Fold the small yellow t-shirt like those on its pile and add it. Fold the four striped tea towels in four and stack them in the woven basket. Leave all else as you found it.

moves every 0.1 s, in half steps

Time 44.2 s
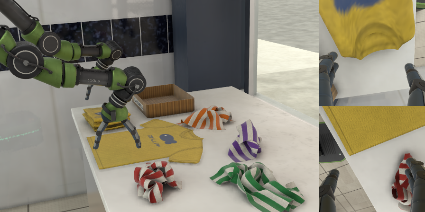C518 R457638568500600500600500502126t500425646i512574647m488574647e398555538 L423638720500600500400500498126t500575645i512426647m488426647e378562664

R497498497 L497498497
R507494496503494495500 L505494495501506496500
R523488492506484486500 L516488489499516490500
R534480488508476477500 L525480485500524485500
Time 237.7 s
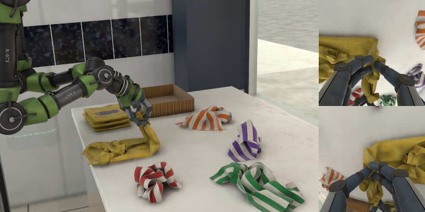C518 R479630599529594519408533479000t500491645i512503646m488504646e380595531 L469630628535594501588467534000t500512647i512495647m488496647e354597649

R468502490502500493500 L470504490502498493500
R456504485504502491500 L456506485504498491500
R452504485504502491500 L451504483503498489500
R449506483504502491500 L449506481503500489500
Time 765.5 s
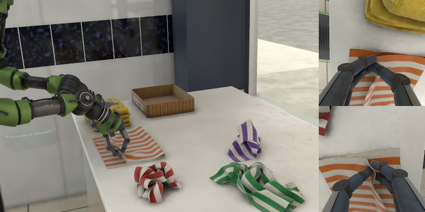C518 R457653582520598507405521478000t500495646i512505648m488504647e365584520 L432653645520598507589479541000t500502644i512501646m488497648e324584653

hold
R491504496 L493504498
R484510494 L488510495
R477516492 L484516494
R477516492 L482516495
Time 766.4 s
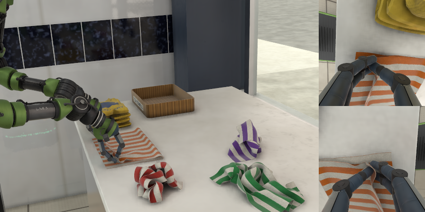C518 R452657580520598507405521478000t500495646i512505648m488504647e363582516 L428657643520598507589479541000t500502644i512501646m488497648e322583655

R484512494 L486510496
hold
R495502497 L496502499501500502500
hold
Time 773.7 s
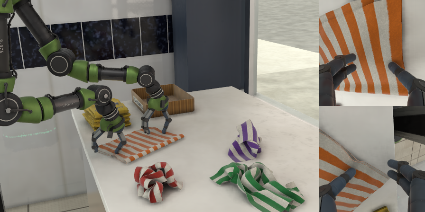C518 R441656601470593520405472487061t500460646i512538647m488538647e378588530 L489656643484597480586523544062t500541646i512461646m488462647e399579646

R457504546511504509500 L528510446490500501500t500504500
R460504549511504509500 L523510443490500501500
R463504552511504509500t500499500 L521510442490500501500t500503501
R467504551511506509500t500499500 L517510443492500500500t500502501
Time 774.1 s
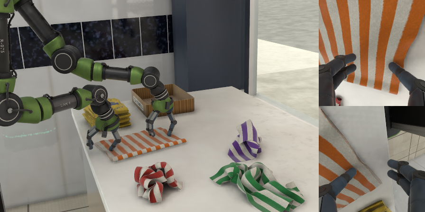C518 R435656608468591526405470488060t500461646i512538647m488538647e379588529 L494657635485596476587524544063t500542645i512461646m488462647e404576644

R475504538508504508500t500499500 L509510458
R484504523t500499500 L501510475t500501501
hold
Lt500501501
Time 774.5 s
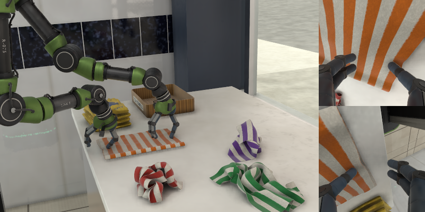C518 R433656613466589530406468489060t500461646i512538647m488538647e380588530 L496657630486596474587524543062t500540646i512461646m488462647e406575642

hold
R496504501
R500500500 L491506498t500501500
R510482493498498494500t500498500 L481488505502504499500
R526462489494496485500 L467468516505508496500
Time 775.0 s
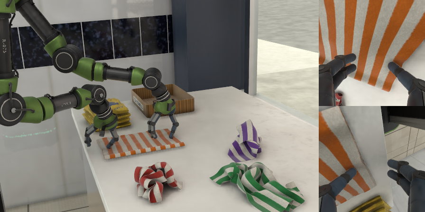C518 R434655613467590529406469488061t500460646i512538647m488538647e380588530 L495656630486596475587524543062t500541646i512461646m488462647e405575642

R548460484490494480500t500499500 L454464528509510493500
R562472484488492480500 L446470536508508492500t500499500
R575488485488490480500t500501500 L439484540508508492500
R584496487488488480500 L437494543509508493500t500498500
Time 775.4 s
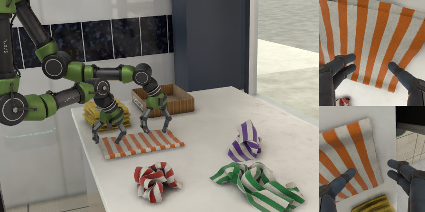C518 R444651610475594523403478486061t500460646i512538647m488538647e381589532 L487652636490597480590518540061t500540646i512461646m488462647e393582644

R588500488488488480500 L438498545510508493500
R588502488489488482500 L439500542510508493500
R585506493489488482500 L438502538510508491500
R584508497488486480500 L436506531510510491500
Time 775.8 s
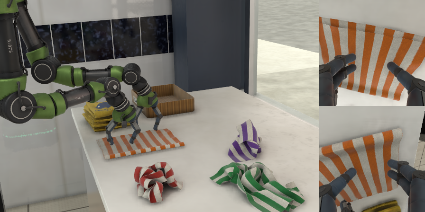C518 R458652609483597516403486480060t500461646i512538647m488538647e386589537 L478652642493599485592512536060t500539646i512461646m488462647e381586645

R584514503488486480500 L436512522510510491500
R583520508488486480500 L436518516510510491500
R582522512488484480500 L437522514510508491500
R579524513488484480500 L439524511510508491500
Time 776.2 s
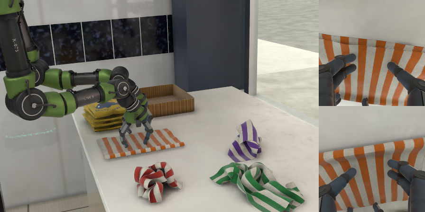C518 R471655610492599508404494473060t500461646i512538647m488538647e392589543 L469655645497600491595505532060t500539646i512461646m488462647e369588645

R557516511 L454516507
R533508505495494491500 L472510504505504496500
hold
R502500499 L496500499
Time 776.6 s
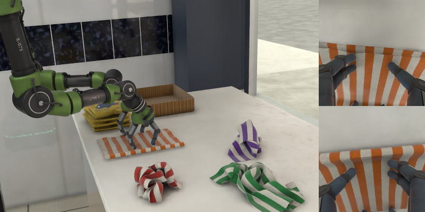C518 R477657611496600505405498469060t500461646i512538647m488538647e397589547 L464656646499600494595503530060t500539646i512461646m488462647e362589645

hold
hold
hold
R498504499 L500504500
R500508500 L500508500
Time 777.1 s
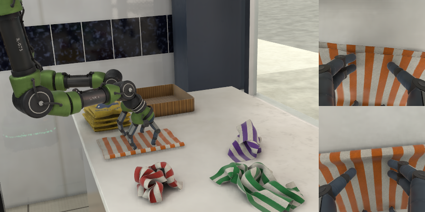C518 R477657611496600505405498469060t500461646i512538647m488538647e397589547 L465657646499600494595503530060t500539646i512461646m488462647e362589645

R499512498 L500512500
R500512500499500498500 L500512500
R500512500 L500514500499500498500
R500512500 L500514500
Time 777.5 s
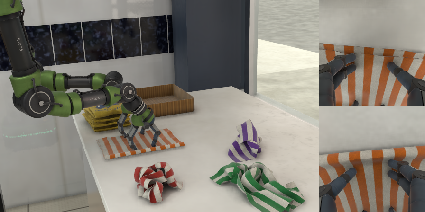C518 R477659611497600505405499469060t500461646i512538647m488538647e397589547 L465659646500600494595502530060t500539646i512461646m488462647e363589645

R500512500 L502514499501500498500
R498496499 L498498499500500500500t500501500
Lt500502500i500501500
Ri500499500
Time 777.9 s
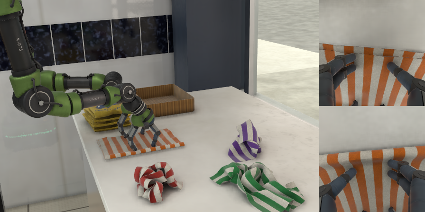C518 R477659611497600505405499469060t500461646i512538647m488538647e397589547 L465659646500600494595502530060t500539645i512462646m488462647e363589645

hold
hold
L496498499t500501500
hold
